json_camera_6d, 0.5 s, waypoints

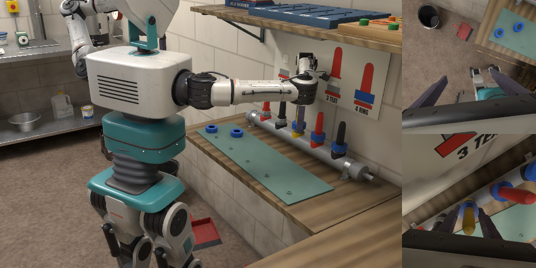R 399 -42 1542, 1 91 42, -16 41 -90, 53. L -214 -295 1589, 1 91 42, 85 21 -49, 128. Base. Camera 718, -1 -91 -42
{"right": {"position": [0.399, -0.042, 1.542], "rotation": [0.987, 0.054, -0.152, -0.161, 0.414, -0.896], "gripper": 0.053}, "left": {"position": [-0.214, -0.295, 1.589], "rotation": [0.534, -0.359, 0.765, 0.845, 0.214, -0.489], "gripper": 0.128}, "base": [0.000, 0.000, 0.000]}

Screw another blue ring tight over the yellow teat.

{"right": {"position": [0.399, -0.041, 1.542], "rotation": [0.234, 0.401, -0.886, -0.972, 0.108, -0.207], "gripper": 0.046}, "left": {"position": [-0.214, -0.295, 1.589], "rotation": [0.534, -0.359, 0.765, 0.845, 0.214, -0.489], "gripper": 0.128}, "base": [0.000, 0.000, 0.000]}
